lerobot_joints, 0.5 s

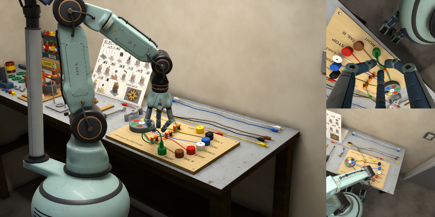R joints 40 -15 139 13 53 -143, 187 -134 128, -1 10 -100, -10 99 10, 22, tips 0 -19 147, 16 10 146, -16 10 147. Torso joints 241. Base. Camera -943 -976 782, 75 54 -38, 57 -82 -5
{"j1.pos": 39.7, "j2.pos": -14.8, "j3.pos": 139.2, "j4.pos": 12.5, "j5.pos": 52.8, "j6.pos": -143.4, "grip.pos": 15, "thumb_x.pos": 0.0, "thumb_y.pos": -18.6, "thumb_z.pos": 146.9, "index_x.pos": 16.3, "index_y.pos": 9.6, "index_z.pos": 146.4, "middle_x.pos": -16.3, "middle_y.pos": 9.6, "middle_z.pos": 146.5, "t1.pos": 241.4, "forward.pos": 0.0, "left.pos": 0.0, "turn_left.pos": 0.0}

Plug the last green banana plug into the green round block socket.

{"j1.pos": 37.6, "j2.pos": -11.0, "j3.pos": 135.3, "j4.pos": 16.7, "j5.pos": 51.7, "j6.pos": -112.3, "grip.pos": 15, "thumb_x.pos": 0.0, "thumb_y.pos": -19.4, "thumb_z.pos": 146.8, "index_x.pos": 16.4, "index_y.pos": 9.7, "index_z.pos": 146.6, "middle_x.pos": -16.5, "middle_y.pos": 9.2, "middle_z.pos": 146.8, "t1.pos": 241.4, "forward.pos": -0.1, "left.pos": 0.0, "turn_left.pos": 0.0}
